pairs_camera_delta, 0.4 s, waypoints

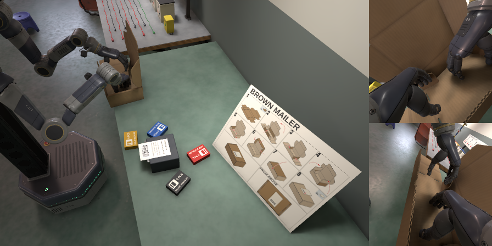R -321 -158 1202, 2 64 77, 2 -77 64, 72, tips 15 4 125, 21 90 126, 4 90 125, -12 91 122, -28 91 108. L -349 -283 1267, 21 67 71, -97 20 11, 61, tips 15 -9 125, 21 -86 125, 4 -85 125, -12 -86 122, -27 -88 109. Base. Camera 838, 0 -64 -77

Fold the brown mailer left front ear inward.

R: position x=+0 y=+8 z=+9 rotation rx=-1.4 ry=-0.1 rz=+0.7 grip=-17 thumb thumb_x=+1 thumb_y=+13 thumb_z=+0 index index_x=+0 index_y=-7 index_z=+0 middle middle_x=+0 middle_y=-4 middle_z=+0 ring ring_x=+0 ring_y=-1 ring_z=+0 little little_x=+0 little_y=+1 little_z=+0 | L: position x=-26 y=-29 z=-30 rotation rx=-0.1 ry=+0.1 rz=+0.0 grip=+1 thumb thumb_x=+0 thumb_y=+0 thumb_z=+0 index index_x=+1 index_y=+0 index_z=+0 middle middle_x=+0 middle_y=-1 middle_z=+0 ring ring_x=+0 ring_y=-1 ring_z=+0 little little_x=+0 little_y=+0 little_z=+0 | base forward=+0 left=+0 turn_left=+0.0
